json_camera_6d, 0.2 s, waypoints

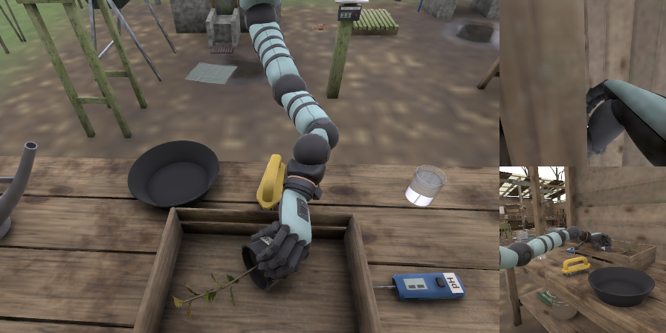R 35 180 574, -68 72 17, 31 49 -81, 77, tips 10 -12 123, 24 80 125, 5 79 126, -13 73 122, -34 73 109. Base. Camera 624, -4 -70 -72
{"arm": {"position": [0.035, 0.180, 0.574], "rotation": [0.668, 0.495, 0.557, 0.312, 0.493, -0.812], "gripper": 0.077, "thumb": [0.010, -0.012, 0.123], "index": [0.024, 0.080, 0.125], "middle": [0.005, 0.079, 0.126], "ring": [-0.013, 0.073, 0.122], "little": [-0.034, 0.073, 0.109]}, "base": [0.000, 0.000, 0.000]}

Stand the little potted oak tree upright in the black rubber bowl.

{"arm": {"position": [0.040, 0.184, 0.585], "rotation": [0.688, 0.537, 0.487, 0.236, 0.470, -0.851], "gripper": 0.061, "thumb": [0.015, 0.003, 0.126], "index": [0.022, 0.072, 0.124], "middle": [0.004, 0.075, 0.125], "ring": [-0.013, 0.073, 0.122], "little": [-0.034, 0.073, 0.109]}, "base": [0.000, 0.000, 0.000]}
